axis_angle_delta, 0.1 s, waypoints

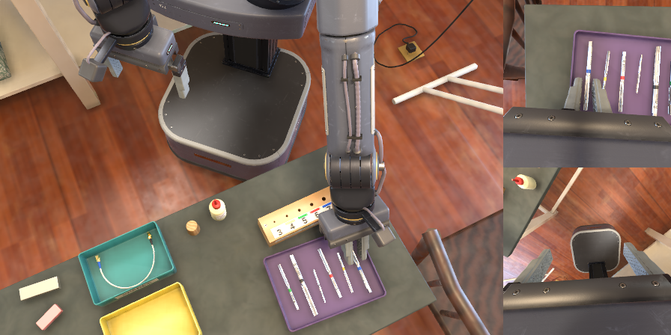R 443 52 228, 0 0 -100, 0 -100 0, 110. L 555 471 19, 35 30 -88, 64 -77 -1, 15. Camera 773 356 877, -34 -13 -93, -34 94 -1

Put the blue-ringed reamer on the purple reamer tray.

right position: 0.0 0.0 0.0; rotation: 0.68 -0.74 0.05 0.1
left position: -0.9 -0.8 6.6; rotation: -0.50 -0.42 -0.75 0.6
